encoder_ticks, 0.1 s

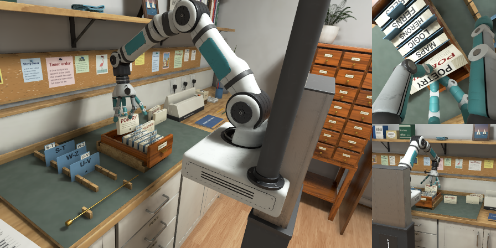R joints 5 40 85 4 70 -7, 609 -28 997, -25 9 -97, 97 1 -25, 15, tips 0 -17 145, 100 -33 140, 8 13 145, -8 13 145, -90 -29 145. Torso joints 722. Base. Camera -109 714 1410, 44 -81 -39, -85 -51 10
2102,2498,3012,2094,2849,1970,15,0,-17,145,100,-33,140,8,13,145,-8,13,145,-90,-29,145,722,0,0,2048

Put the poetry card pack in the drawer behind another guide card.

2102,2502,3020,2094,2846,1959,0,0,10,125,100,-33,140,6,-10,131,-5,-10,131,-89,-29,145,722,0,0,2048
